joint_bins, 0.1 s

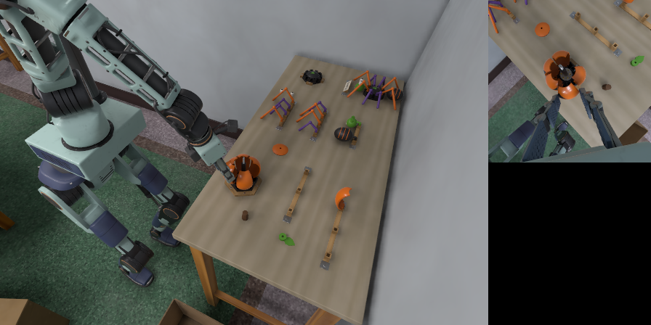R joints 35 22 42 126 1 26 -58, 448 85 916, 16 27 -95, 86 -50 0, 48. Torso joints 336. Base. Camera 720 -367 1569, -27 59 -76, 90 43 1

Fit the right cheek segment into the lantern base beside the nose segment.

125 129 126 129 126 125 130 78 128 128 128 128
